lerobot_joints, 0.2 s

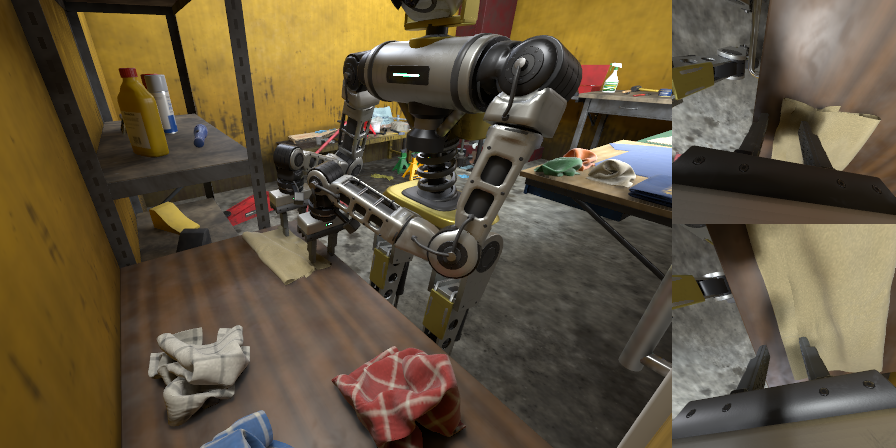R joints -7 23 -14 127 19 -114 114, 281 -226 843, -1 -5 -100, 100 2 -1, 42. L joints 21 2 -61 103 24 -102 -21, 280 -71 843, -1 -17 -99, 100 3 -1, 42. Torso joints 484. Base. Camera 590 516 1269, -46 -76 -46, -85 52 -2
{"right_j1.pos": -7.1, "right_j2.pos": 22.6, "right_j3.pos": -14.5, "right_j4.pos": 126.7, "right_j5.pos": 18.8, "right_j6.pos": -113.8, "right_j7.pos": 114.3, "right_grip.pos": 38, "left_j1.pos": 20.6, "left_j2.pos": 1.7, "left_j3.pos": -60.5, "left_j4.pos": 103.3, "left_j5.pos": 24.5, "left_j6.pos": -102.2, "left_j7.pos": -20.7, "left_grip.pos": 38, "t1.pos": 484.0, "forward.pos": 0.0, "left.pos": 0.0, "turn_left.pos": 0.0}

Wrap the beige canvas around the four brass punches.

{"right_j1.pos": -5.8, "right_j2.pos": 22.4, "right_j3.pos": -14.3, "right_j4.pos": 125.6, "right_j5.pos": 19.0, "right_j6.pos": -113.6, "right_j7.pos": 113.8, "right_grip.pos": 28, "left_j1.pos": 21.1, "left_j2.pos": 1.4, "left_j3.pos": -60.5, "left_j4.pos": 102.7, "left_j5.pos": 24.4, "left_j6.pos": -101.9, "left_j7.pos": -21.0, "left_grip.pos": 28, "t1.pos": 484.1, "forward.pos": 0.0, "left.pos": 0.0, "turn_left.pos": 0.0}
